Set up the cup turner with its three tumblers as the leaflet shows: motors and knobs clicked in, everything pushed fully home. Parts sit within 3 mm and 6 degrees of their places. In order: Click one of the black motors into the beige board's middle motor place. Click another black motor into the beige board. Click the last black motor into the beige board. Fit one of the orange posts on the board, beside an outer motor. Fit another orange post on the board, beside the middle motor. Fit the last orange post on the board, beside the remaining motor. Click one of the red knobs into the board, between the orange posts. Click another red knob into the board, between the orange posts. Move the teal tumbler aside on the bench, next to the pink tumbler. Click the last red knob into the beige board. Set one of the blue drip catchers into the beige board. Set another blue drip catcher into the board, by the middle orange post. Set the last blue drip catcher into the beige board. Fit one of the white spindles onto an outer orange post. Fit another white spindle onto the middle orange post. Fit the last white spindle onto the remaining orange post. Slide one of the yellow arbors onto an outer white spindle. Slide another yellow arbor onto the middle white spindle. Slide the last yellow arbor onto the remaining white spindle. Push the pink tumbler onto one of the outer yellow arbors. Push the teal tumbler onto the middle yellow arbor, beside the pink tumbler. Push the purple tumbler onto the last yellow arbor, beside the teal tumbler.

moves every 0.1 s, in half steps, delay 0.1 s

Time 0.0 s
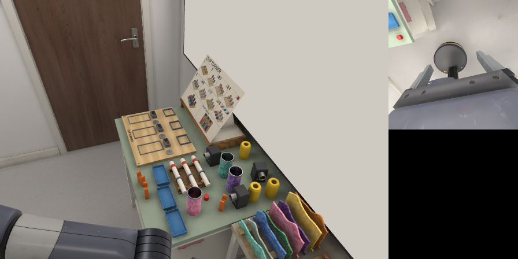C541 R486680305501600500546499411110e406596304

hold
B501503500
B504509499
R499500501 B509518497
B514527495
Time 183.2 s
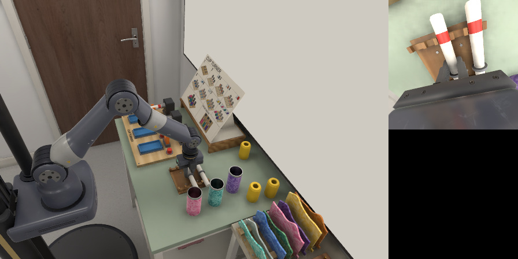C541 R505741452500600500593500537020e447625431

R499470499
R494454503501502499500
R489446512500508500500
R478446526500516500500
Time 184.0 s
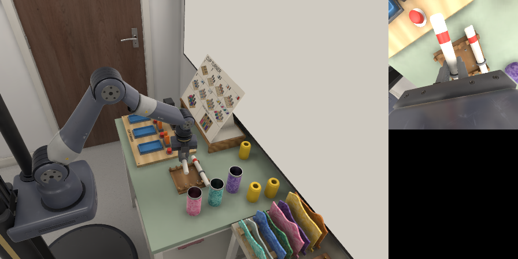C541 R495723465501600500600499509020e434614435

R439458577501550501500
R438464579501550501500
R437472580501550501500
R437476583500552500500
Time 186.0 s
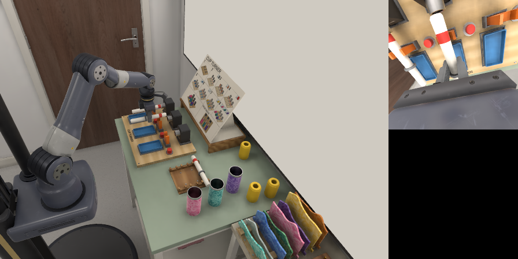C541 R451720525501600501538500407020e414618463

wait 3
R500504497
R501510499
R501518499
R501522499
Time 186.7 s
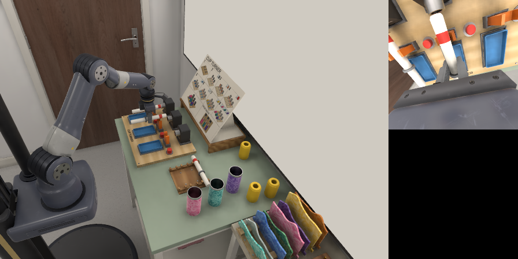C541 R451723525501600500538500407020e415619464

R501526499
R501526499
R506518500
R511506502
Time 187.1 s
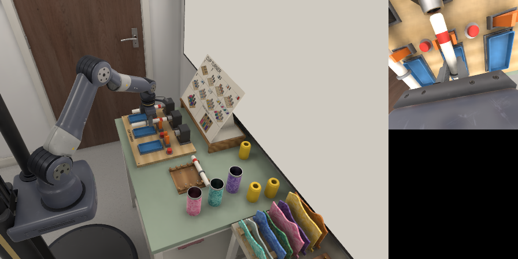C541 R452728525501600501538500407020e416621466

R520502505
R526500508
R523500508
R517500505
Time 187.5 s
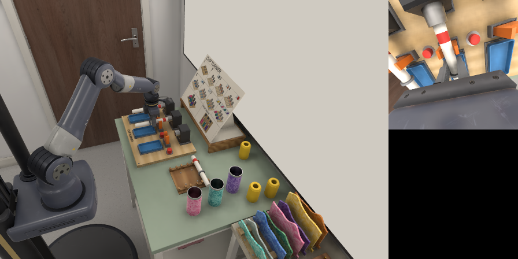C541 R457729527501600501538500407020e419624467

R511500502
hold
R504500501
hold
hold
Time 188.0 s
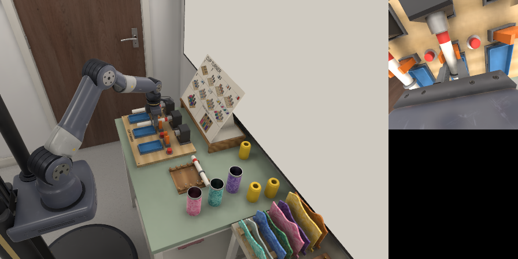C541 R458729528501600500537500407020e419625468

R506500500500500500525
hold
R501500499
hold
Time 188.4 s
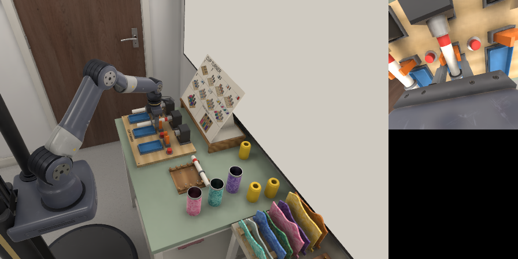C541 R459729528501600500537500407042e420625468

hold
hold
R498488496
R500470497
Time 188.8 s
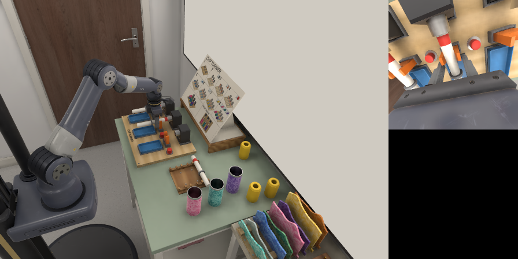C541 R459728528501600500537500407045e420625467

R503454494500496500500
R509448487500492500500
R523454469500482500500
R536468452500470500500
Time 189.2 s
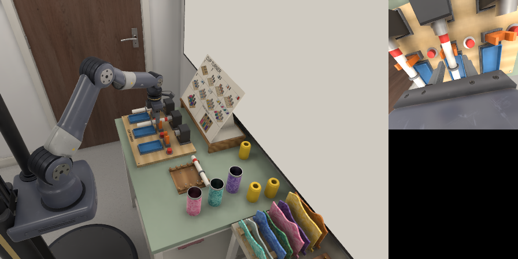C541 R461718525501600500544500410045e419620463

R550478437500462500500
R561480426500454500500
R566480417501450501500
R568486415500448500500
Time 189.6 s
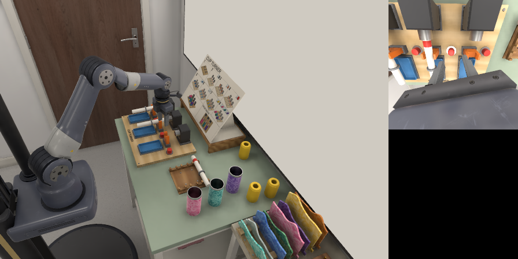C541 R474714509500600501571500430045e423616454

R568492418500448500500
R568498415500448500500
R568504415500448500500
R566508417499448499500
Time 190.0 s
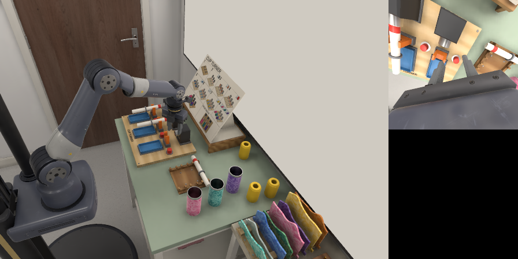C541 R489713491500600501593501463045e430616446

R566514417500448497500
R565520418501448499500
R566526417500448500500
R565532421499450499500
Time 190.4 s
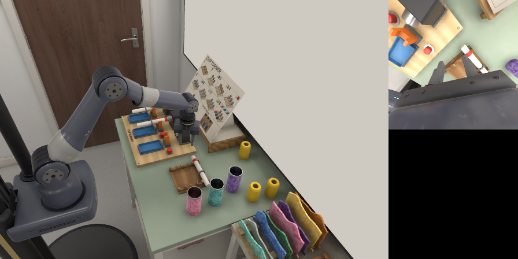C541 R504718473500600501600500501045e439619439

R560532427499454499500
R553530434500458500500
R539526449501468499500
R526524466500480497500
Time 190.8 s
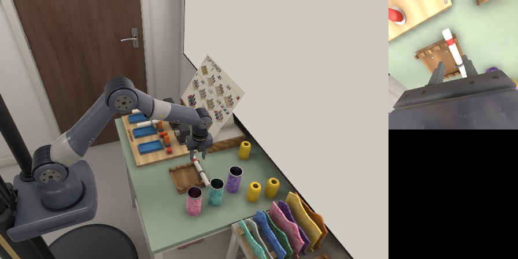C541 R516725459500600501595500532045e447626433

R513520483499488499500
R504518493
R500512497
hold
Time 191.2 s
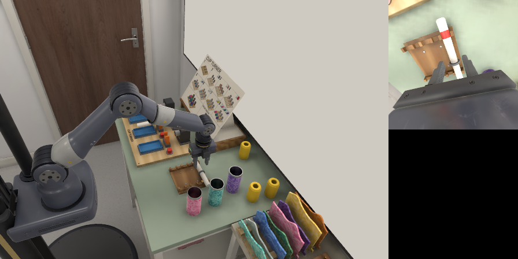C541 R518729457500600500593500537045e449628433

hold
R499500499
hold
hold
hold
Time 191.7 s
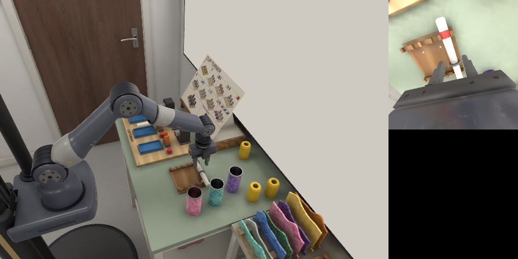C541 R518730457500600500593500537045e449628433

R496508499501500499500
R496520499
R499538499
R499548499
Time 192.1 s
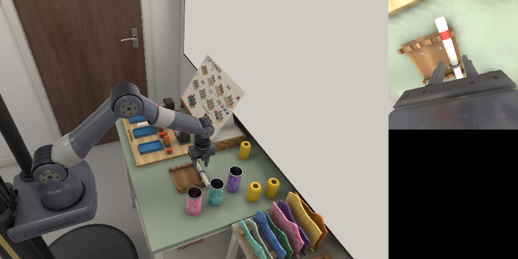C541 R518734457501600500593499537045e451630433

R499540499
R497526500
R499512499
hold
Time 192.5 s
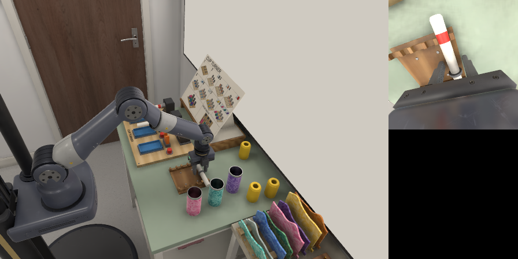C541 R518741457501600500593499537045e453633434

R499498499
hold
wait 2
R499498499501500499460
R499498499501500499460
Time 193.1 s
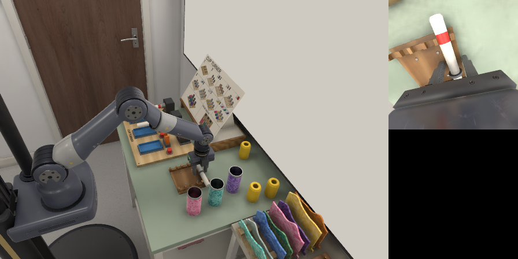C541 R518741457501600501593499537039e453633434

R499498499500500500461
hold
hold
hold
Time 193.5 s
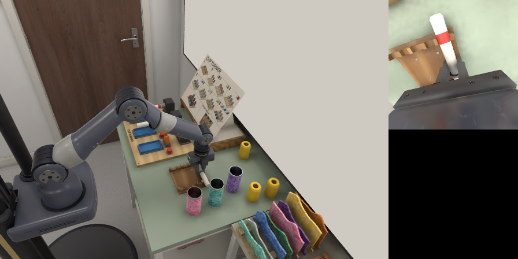C541 R518741457501600501593499537020e453633434

R499494499
R499484499
R494472500500502500500
R486464506500508500500
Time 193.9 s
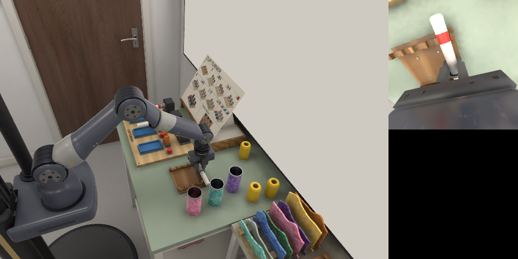C541 R517738457501600501593499536020e452631434

R474458517500520500500
R457454528500534500500
R442450539500546500500
R432446544500552500500
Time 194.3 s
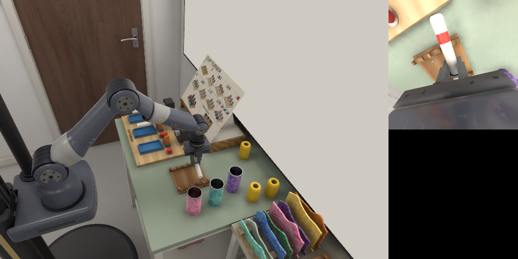C541 R509728463502600501599498513020e444623435

R430446547501556501500
R428450548501558501500
R428460548501558501500
R428466548501558501500
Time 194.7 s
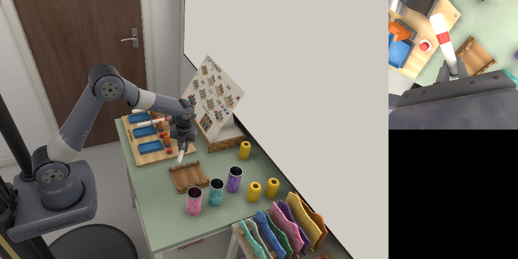C541 R493718474502600501595498470020e431613438

R430474547500558503500
R430480547500558503500
R428488548501558501500
R430496547501558501500
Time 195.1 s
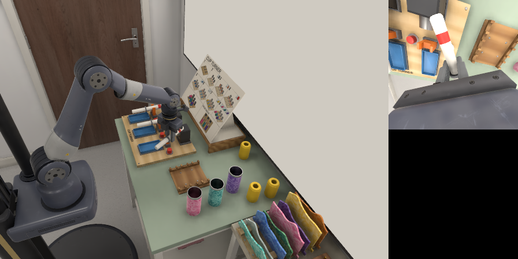C541 R478714485501600501573500432020e422609441

R434500545500554500500
R439502542500550500500
R452506532501540501500
R468512520501528501500
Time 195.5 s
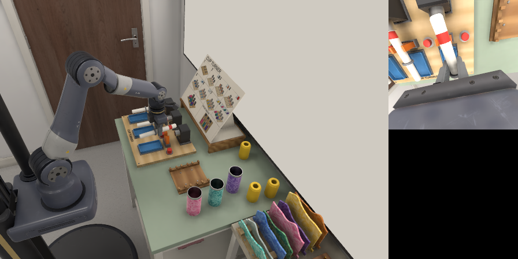C541 R465715494501600501544500410020e416608445

R482518511501516501500
R492522503
R499520499
R500512497
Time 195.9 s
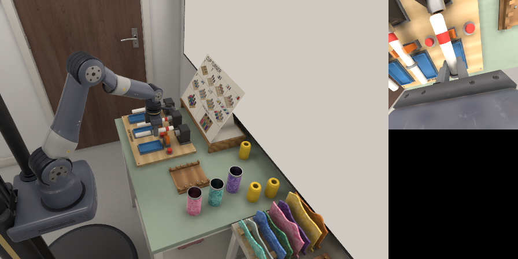C541 R462720496501600501537501407020e417609447

R500504497
R500500497
hold
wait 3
R501504499
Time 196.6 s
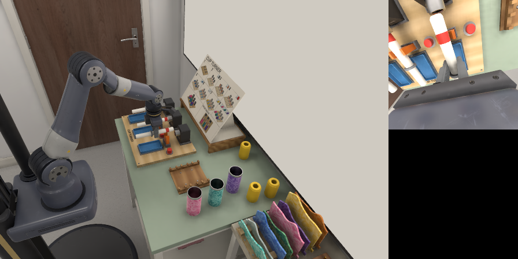C541 R463720496501600501537501407020e417609447

R503512497499500499500
R504518498
R501524499
R501528499
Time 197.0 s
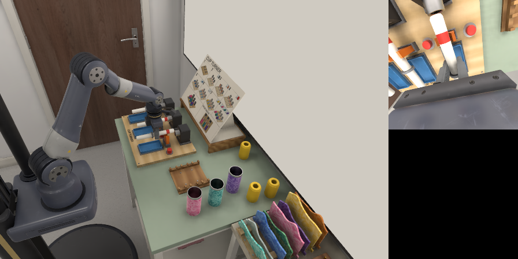C541 R463725496501600500537500407020e419611449

R501528499
R506518500
R511508502
R520500505
